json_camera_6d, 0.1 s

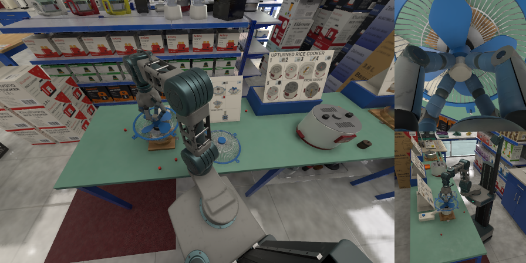R -220 -80 683, 0 63 78, -100 -7 6, 26, tips 0 -22 156, 23 0 157, 0 23 157, -23 0 156. Base. Head -28 51. Camera 1550, 0 -63 -78
{"arm": {"position": [-0.220, -0.080, 0.683], "rotation": [-0.092, 0.774, -0.626, -0.996, -0.070, 0.060], "gripper": 0.026, "thumb": [0.000, -0.022, 0.156], "index": [0.023, 0.000, 0.157], "middle": [0.000, 0.023, 0.157], "ring": [-0.023, 0.000, 0.156]}, "base": [0.000, 0.000, 0.000], "head": [-0.490, 0.889]}

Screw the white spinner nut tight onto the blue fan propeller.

{"arm": {"position": [-0.221, -0.081, 0.682], "rotation": [-0.545, 0.651, -0.528, -0.838, -0.422, 0.346], "gripper": 0.011, "thumb": [0.000, -0.013, 0.152], "index": [0.008, 0.000, 0.149], "middle": [0.000, 0.008, 0.149], "ring": [-0.009, 0.000, 0.150]}, "base": [0.000, 0.000, 0.000], "head": [-0.488, 0.889]}
